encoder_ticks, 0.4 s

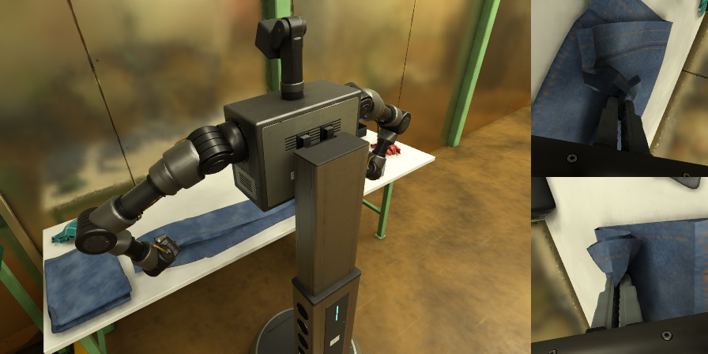R joints 22 65 -110 105 58 -30 -26, 352 -439 62, 79 -1 -62, -62 1 -79, 4. L joints 34 62 -117 103 53 -35 -22, 404 415 61, 78 -2 -62, 62 -2 78, 6. Torso joints 911. Base. Camera -633 508 964, 73 -43 -54, -54 -84 -7
2295,2791,802,3245,2711,1702,1748,4,2438,2748,715,3223,2646,1654,1801,6,911,0,0,2048

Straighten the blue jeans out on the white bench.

2255,2740,785,3161,2753,1724,1772,2,2400,2703,719,3139,2657,1674,1834,6,910,0,0,2048
